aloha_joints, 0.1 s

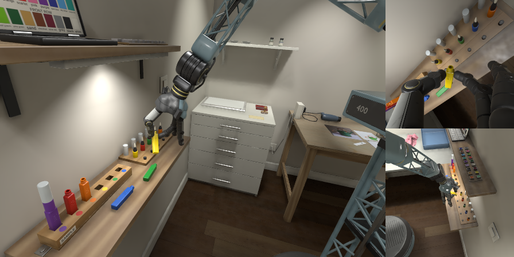R joints 49 54 38 111 76 -22 41, 757 -228 113, 43 -9 -90, -81 -47 -34, 16, tips 0 -20 176, 30 95 176, 0 19 178, -30 103 173. Torso joints 692. Base. Camera 646 447 443, -3 -91 -41, -100 0 7
[0.855, 0.942, 0.667, 1.931, 1.332, -0.392, 0.717, 0.10, 0.000, -0.020, 0.176, 0.030, 0.095, 0.176, 0.000, 0.019, 0.178, -0.030, 0.103, 0.173, 0.692, 0.000, 0.000, 0.000]

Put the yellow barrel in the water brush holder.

[0.852, 0.974, 0.744, 1.981, 1.052, -0.541, 0.882, 0.01, 0.000, -0.016, 0.174, 0.030, 0.099, 0.174, 0.000, 0.012, 0.176, -0.030, 0.111, 0.168, 0.691, 0.000, 0.000, 0.000]
